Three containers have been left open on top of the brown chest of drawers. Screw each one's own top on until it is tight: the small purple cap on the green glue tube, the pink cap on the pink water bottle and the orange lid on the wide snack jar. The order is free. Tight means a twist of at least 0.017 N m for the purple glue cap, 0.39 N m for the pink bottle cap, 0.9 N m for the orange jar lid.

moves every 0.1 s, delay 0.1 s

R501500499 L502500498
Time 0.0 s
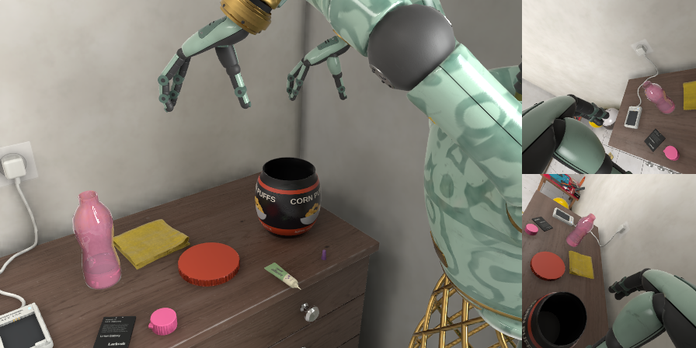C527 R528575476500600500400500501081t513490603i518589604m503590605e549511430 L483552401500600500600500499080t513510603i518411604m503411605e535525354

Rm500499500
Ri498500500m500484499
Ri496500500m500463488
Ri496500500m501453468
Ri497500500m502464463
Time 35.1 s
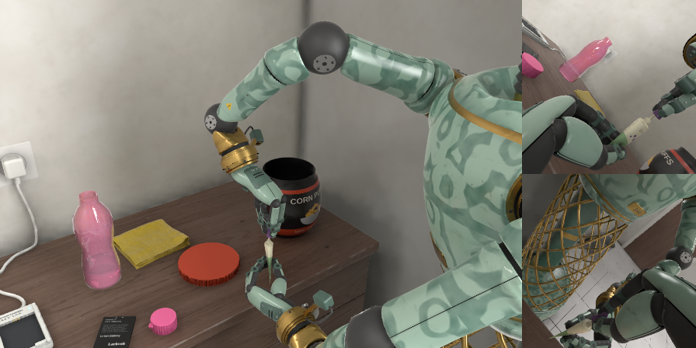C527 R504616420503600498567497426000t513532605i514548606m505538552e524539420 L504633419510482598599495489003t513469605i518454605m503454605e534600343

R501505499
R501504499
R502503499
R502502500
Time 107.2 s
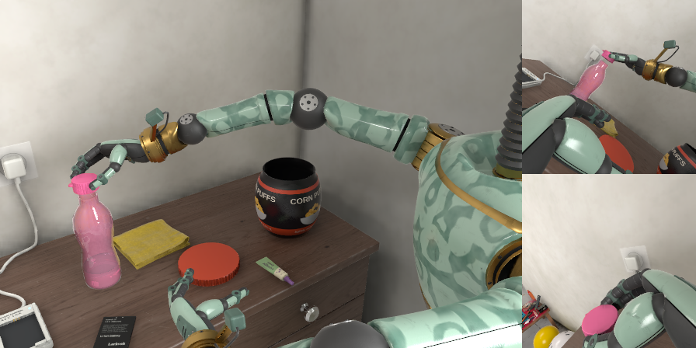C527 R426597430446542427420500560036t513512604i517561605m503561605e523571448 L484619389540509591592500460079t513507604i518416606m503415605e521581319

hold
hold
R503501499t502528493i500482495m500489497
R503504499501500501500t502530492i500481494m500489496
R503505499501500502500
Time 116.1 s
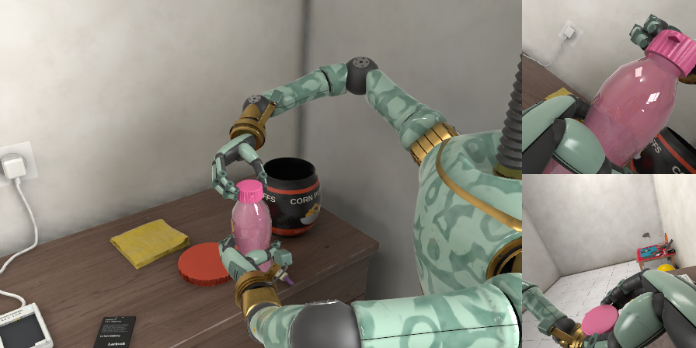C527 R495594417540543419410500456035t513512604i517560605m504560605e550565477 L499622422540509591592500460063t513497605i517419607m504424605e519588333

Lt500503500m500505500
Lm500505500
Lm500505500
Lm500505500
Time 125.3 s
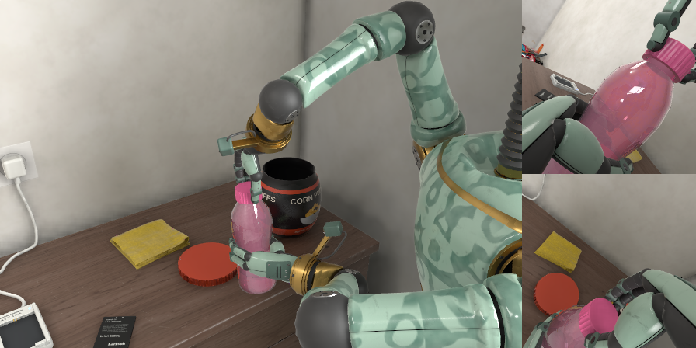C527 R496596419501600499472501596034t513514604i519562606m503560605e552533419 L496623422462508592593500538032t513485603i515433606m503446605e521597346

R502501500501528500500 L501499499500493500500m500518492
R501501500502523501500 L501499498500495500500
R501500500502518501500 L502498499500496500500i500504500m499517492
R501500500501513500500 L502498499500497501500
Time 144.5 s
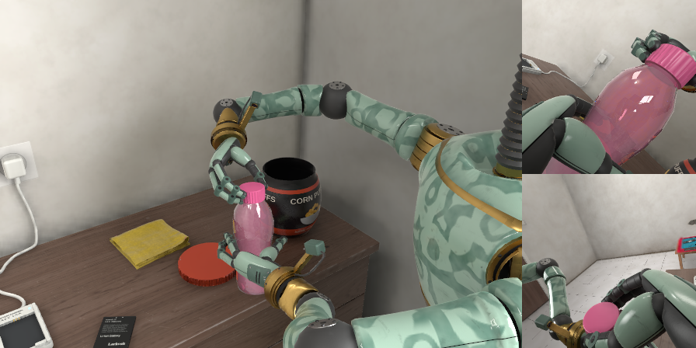C527 R497596420564542436429500429035t513515604i517562605m504564605e539576472 L498622421504509599600500496080t513511603i517413605m503410605e520593330

R500499499500501500500 L500497468
R494499501500505500500 L499497468
R486500502500511500500 L499497472
R478500504500518500500 L500498479
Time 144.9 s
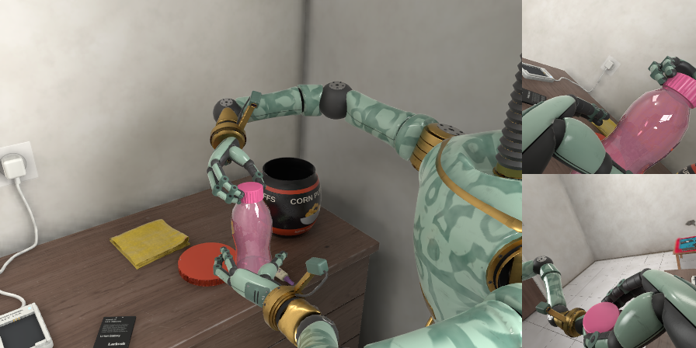C527 R494596420561542432426500433035t513515604i517562605m504564605e539576472 L497621406504509599600500496080t513511603i517413605m503410605e523590316

R472500506501522500500 L501499486
R468500507501525501500 L501499493
R466500506500526501500
R466500505500527500500
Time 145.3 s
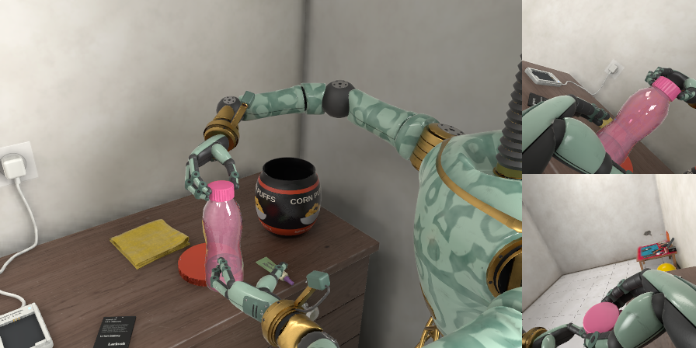C527 R482596422539542418409501457035t513515604i517562605m504564605e540575474 L497621402504509599600500495080t513511603i517413605m503410605e524590313

R466500505500527500500
R466500504500527500500
R465500504501527499500
R465499504501527498500
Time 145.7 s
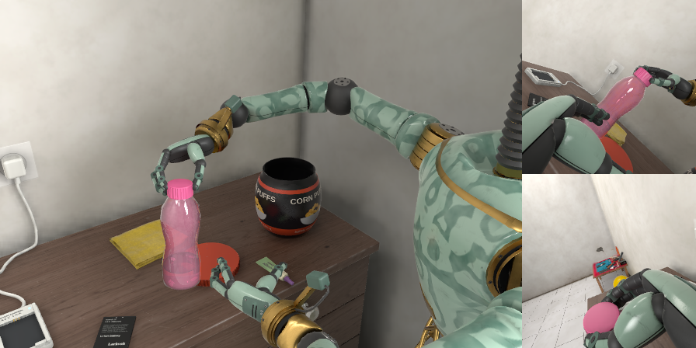C527 R465597424504542409400501496035t513515604i517562605m504564605e541574474 L497621402504509599600500496080t513511603i517413605m503410605e524590313

R466499503502527498500
R466500502502527497500
R465500502502527497500
R465500503502527497500
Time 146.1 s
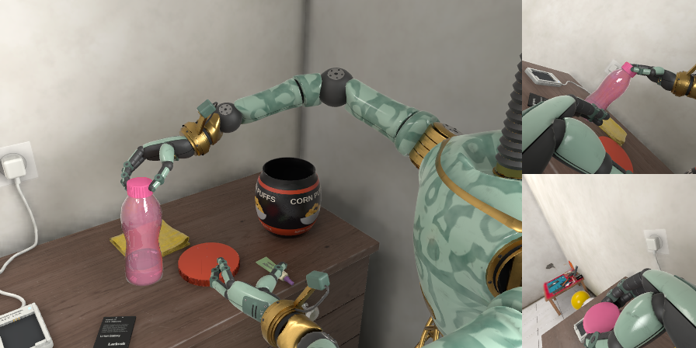C527 R448598427470545416407505536035t512515604i517562605m504564606e536567467 L497621402504509599600500496080t513511603i517413605m503410605e524590313

R466499504502526497500
R469500503502524498500
R474501501502520499500
R484505498502513500500
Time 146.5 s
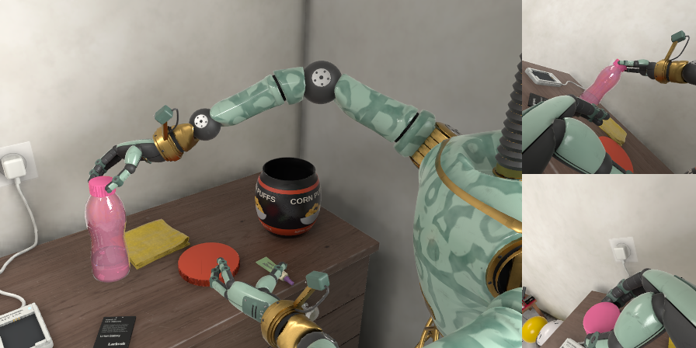C527 R431599429443549434427508568035t512515604i517562605m504564606e527560446 L497621401504509600600500496080t513511603i517413605m503410605e524590313

R494509497501506500500
R500512499500503500500
R502512501
R503507501
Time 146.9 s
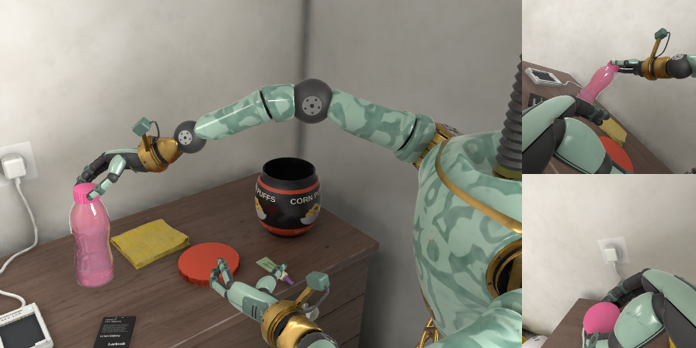C527 R426603429436550442437508577035t512515604i517562605m504564606e523565435 L497621401504509600600500496080t513511603i517413605m503410605e524590313

R503502500
hold
hold
hold
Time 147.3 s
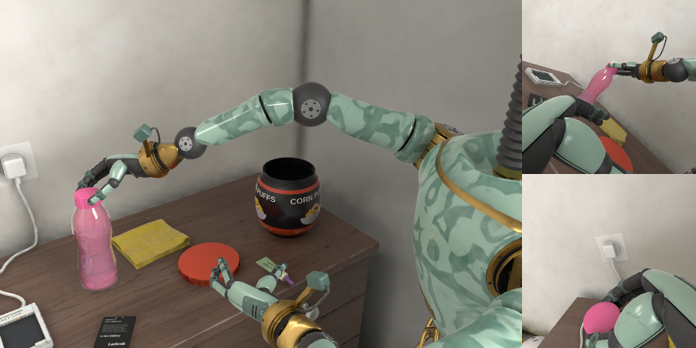C527 R426604429436550442437507577035t512515604i517562605m504564606e522565436 L497621401504509600600500496080t513511603i517413605m503410605e524590313

hold
R503500500 L500500500
hold
hold
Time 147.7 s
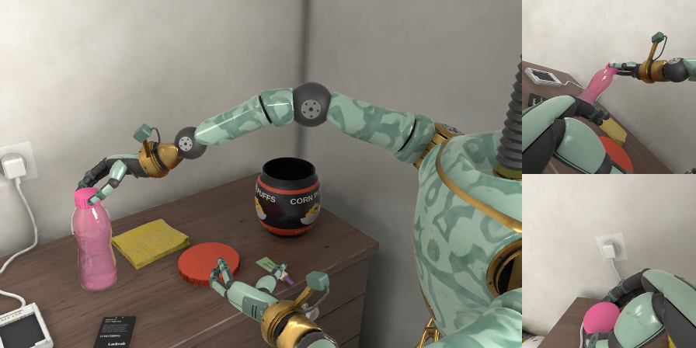C527 R426604429436550442437507577035t512515604i517562605m504564606e522565436 L497621401504509600600500496080t513511603i517413605m503410605e524590313

R503500501
hold
R503500500
Rt501523494i500485496m500491497
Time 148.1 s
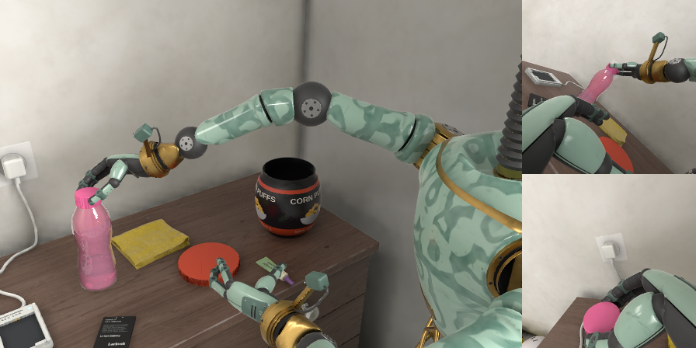C527 R426604430436550442437507577035t512515604i517562605m504564606e523565436 L497621401504509600600500496080t513511603i517413605m503410605e524590313

Rt500508499i500495499m500497499
Rt500499500i500501500m500501500
Rt500498500i500502500m500502500
Rt500497500i500503500m500503500
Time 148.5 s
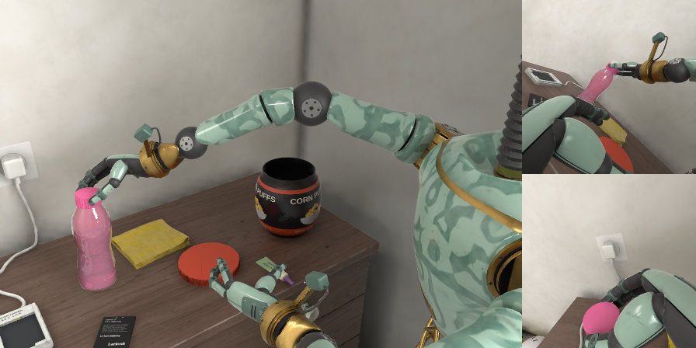C527 R426604429436550442437507577038t513513604i518563605m504565606e523565436 L497621401504509600600500496080t513511603i517413605m503410605e524590313

Rt500497500i500504500m500504500
Rt500489500i500512500m500511500
hold
Rt500493500
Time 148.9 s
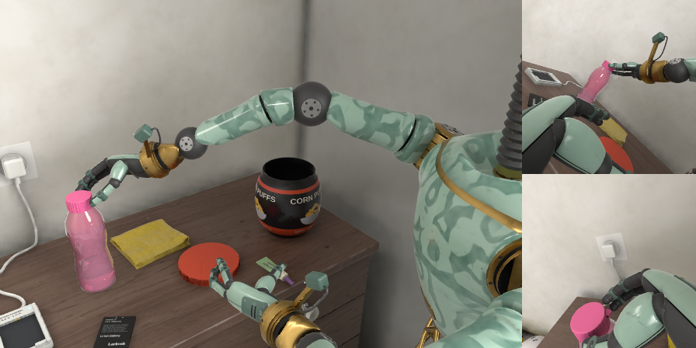C527 R426605430436550442437508577048t512509605i518569606m503570606e523565436 L497621401504509600600500496080t513511603i517413605m503410605e524590313

hold
R503498500
R506490503
R509482506
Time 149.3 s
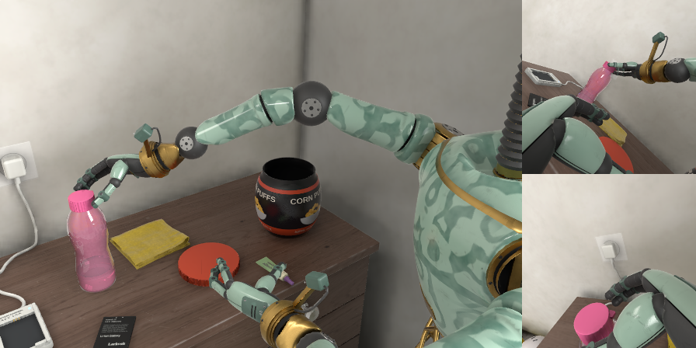C527 R426604430436550442437508577062t512502605i518576605m503577606e523565436 L497621401504509600600500496080t513511603i517413605m503410605e524590313

R510480507
R509483505
R506491503
hold
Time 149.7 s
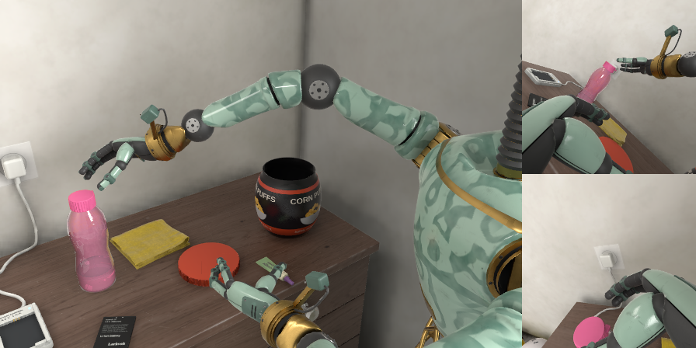C527 R429597432435550442437507577063t512502605i518576605m503577606e526558438 L497621402504509600600501496080t513511603i517413605m503410605e524590313

hold
hold
hold
hold
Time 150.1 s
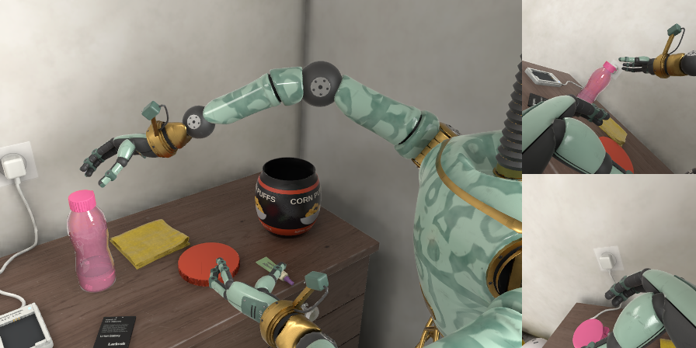C527 R430596433436550442437508577063t512502605i518576605m503577606e526557438 L497621402504509600600500496080t513511603i517413605m503410605e524590313

Rt500499500i500502500
Rt500491499i500511497m500506498
Rt500480495i500523492m500518495
Rt499474489i500527488m500525491
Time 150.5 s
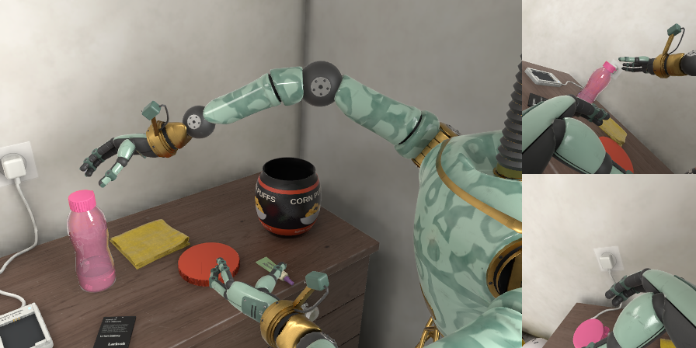C527 R430596433436550442437507577067t512500604i518579605m503578605e526557438 L497621402504509600600500496080t513511603i517413605m503410605e524590313

Rt499476486i500523487m500525489
Rt498485489m500516491
Rt501493494m500510493
Rt502497497
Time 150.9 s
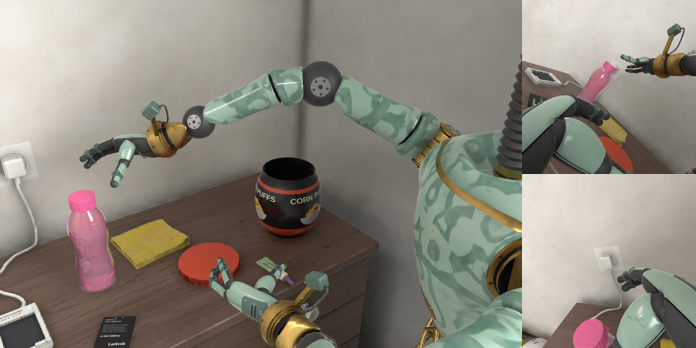C527 R430596433436550442437507577081t511471592i518608592m503606595e526557438 L497621401504509600600500496080t513511603i517413605m503410605e524590313

Ri500501499m500503498
R502497500 L501497500
R502492500t500500499e497497500 L501492499e501494499
R502487499e497491500 L501487499e501489499
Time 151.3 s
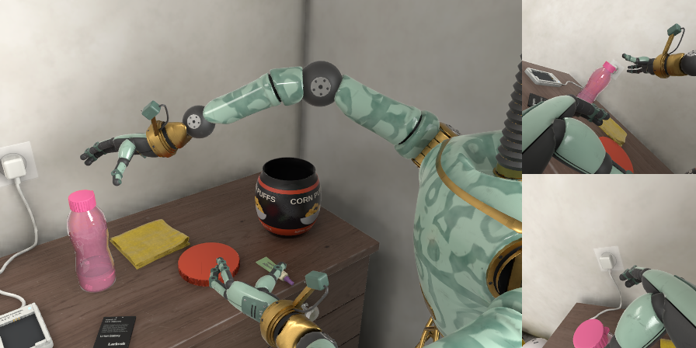C527 R430596433436550442437508577081t513469589i518610590m503611591e526557438 L497620402504509600600500496080t513511603i517413605m503410605e524590313

R502487499e497491499 L502487500e500488501
R502493500 L502493500
R502498500
hold
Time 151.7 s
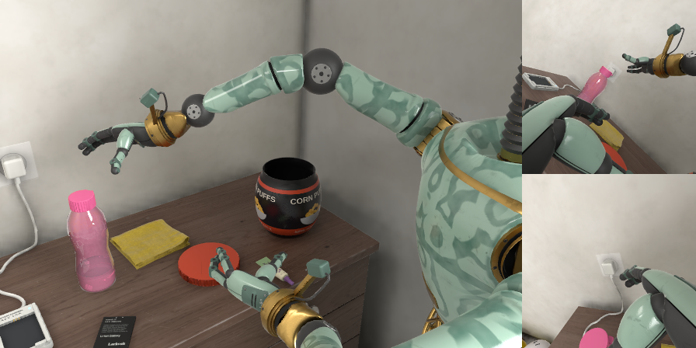C527 R430591433436550442437507577081t513469589i518610590m503611591e526552438 L497616401504509600600501496080t513511603i517413605m503410605e524585313

hold
hold
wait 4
R509505500504503496500
R517511503508507492500
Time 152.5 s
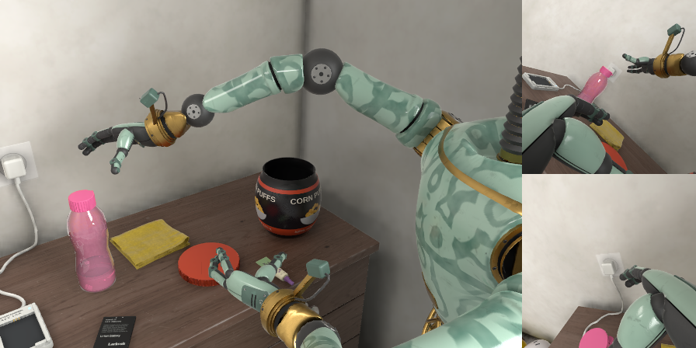C527 R429591433436550442437508577081t513469589i518610590m503611591e526552438 L497616401504509600600500496080t513511603i517413605m503410605e524585312

R524515505511510489500
R529519507513512487500e504495458
R532522508516511485500e504501459
R533526508518508484500
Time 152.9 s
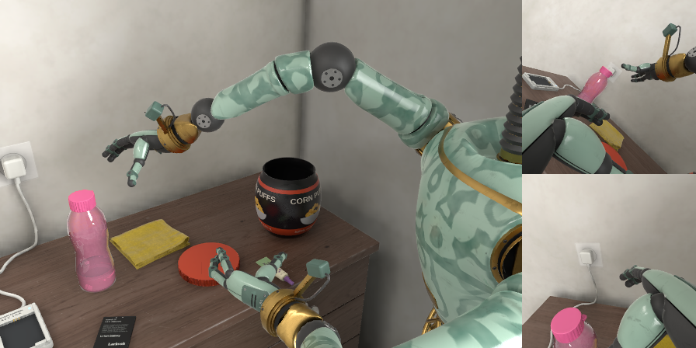C527 R439598435438568460449504586081t513469589i518610590m503611591e529547424 L497616401504509600600501496080t513511603i517413605m503410605e524585313

R533529507518499485500
R531530504517490486500
R527528502515483488500
R523526500512480489500
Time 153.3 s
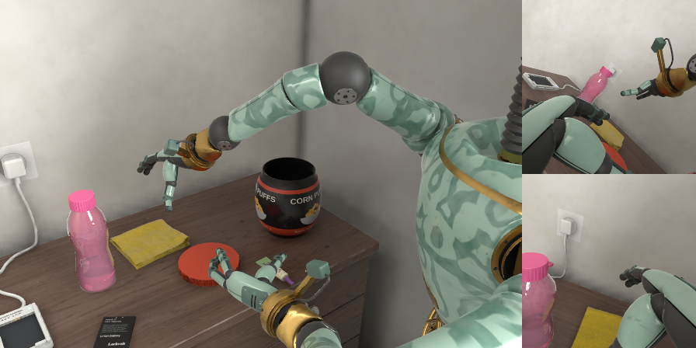C527 R453611439455587481448491585081t513469589i518610590m503611591e531548412 L497616401504509600600500496080t513511603i517413605m503410605e524585313

R521523499510478490500
R519521498509477491500
R517520497508477492500
R516520497507477492500
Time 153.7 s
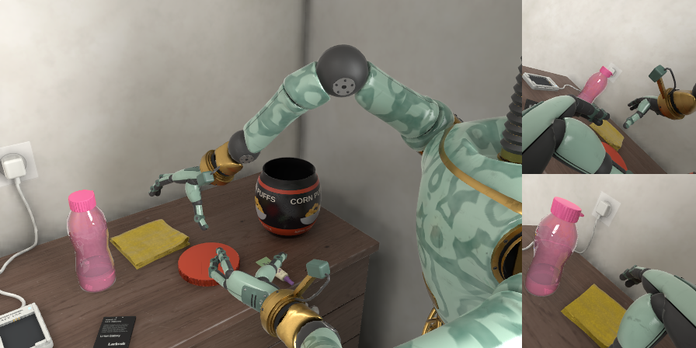C527 R463622439474595485422488561081t513469589i518610590m503611591e531546417 L497616401504509600600500496080t513511603i517413605m503410605e524585313

R516520497507476492500
R515520497507476493500
R515520496507477493500
R516519496507477492500
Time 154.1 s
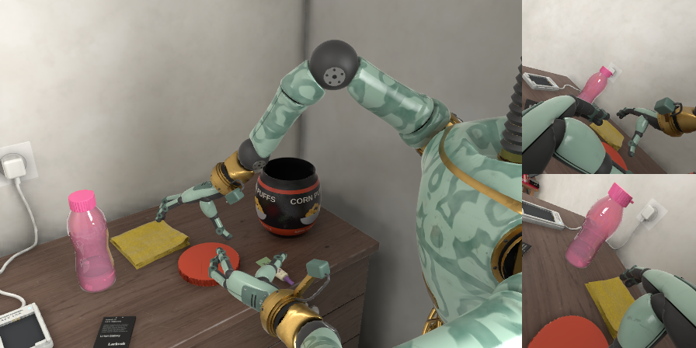C527 R470631438490599490404493528081t513469589i518610590m503611591e529547426 L497616401504509600600500496080t513511603i517413605m503410605e524585313

R514516497506479493500
R511513498505483495500
R509510498503489496500
R507506498502493497500
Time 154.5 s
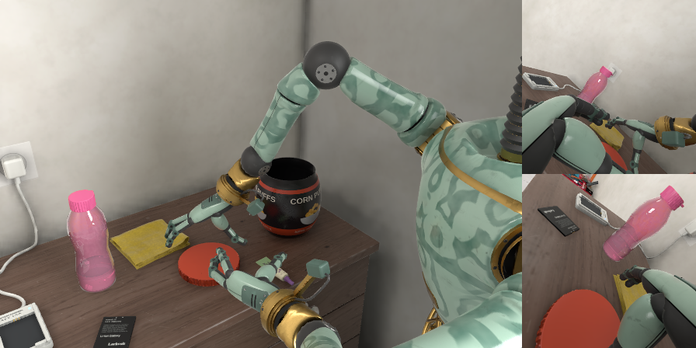C527 R475638437502600498400502496081t513469589i518610590m503611591e527549434 L497616401504509600600500496080t513511603i517413605m503410605e524585313

R504503499
R502501499500499500500
hold
hold
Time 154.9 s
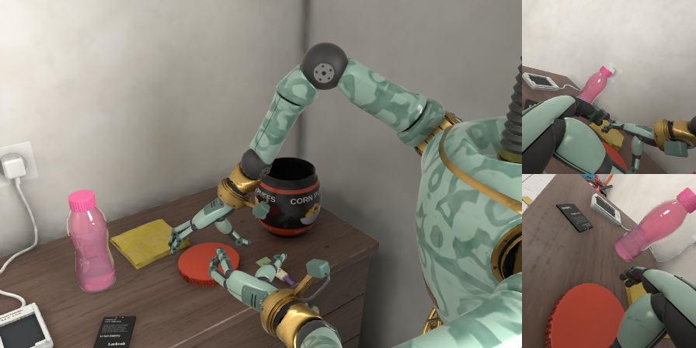C527 R477640437504600500401504490081t513469589i518610590m503611591e527550436 L497616401504509600600500496080t513511603i517413605m503410605e524585313

hold
hold
R501500499
R500500499
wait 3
R502501500e498503496
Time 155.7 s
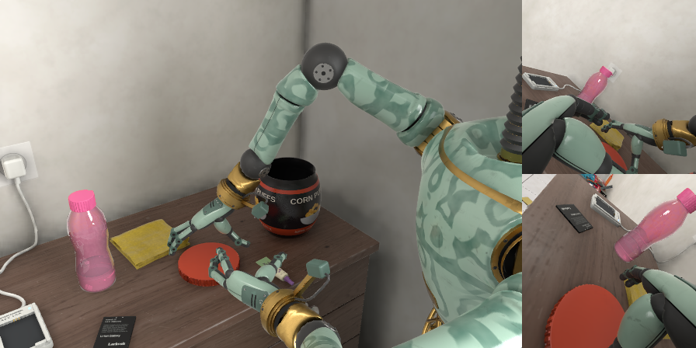C527 R477640436504600500401504490081t513469589i518610590m503611591e527550436 L497616401504509600600500496080t513511603i517413605m503410605e524585313

R501503502501501501500e496506488
R501506503e493510480
R501507502e492514473
R502506499e494515472
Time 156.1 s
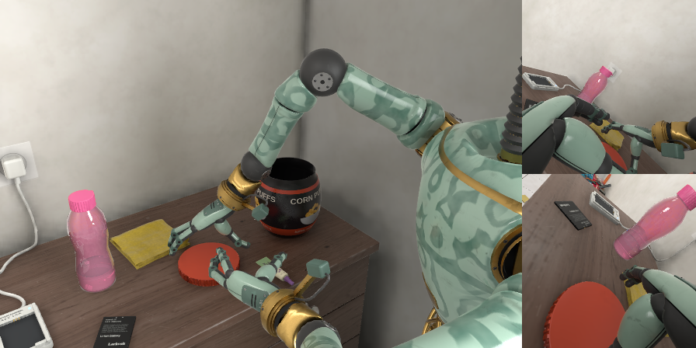C527 R476642437503600501400503491081t513469589i518610590m503611591e526552431 L497616401504509600600500496080t513511603i517413605m503410605e524585313

R502503496500499499500e497513478
R502501497e498508489
hold
hold
